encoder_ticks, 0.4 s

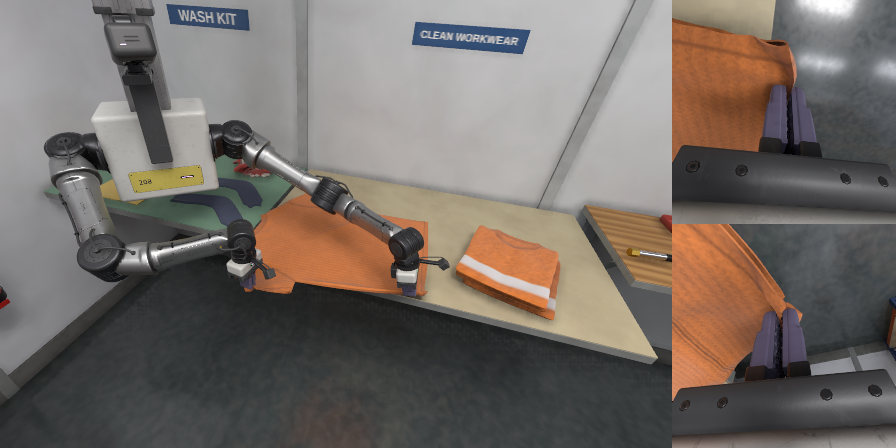R joints 65 -8 -82 81 63 -97 44, 426 170 843, 0 0 -100, 67 -74 0, 4. L joints 57 44 -33 44 43 -83 37, 627 614 845, 15 18 -97, 77 -64 0, 2. Torso joints 283. Base. Camera 1164 105 1555, -75 35 -57, 39 92 5
2786,1957,1119,2973,2769,943,2545,4,2699,2550,1677,2546,2534,1102,2463,2,283,0,0,2048

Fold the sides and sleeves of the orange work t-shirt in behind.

2791,1968,1124,2956,2771,949,2518,6,2714,2524,1666,2521,2511,1139,2456,0,283,0,0,2048
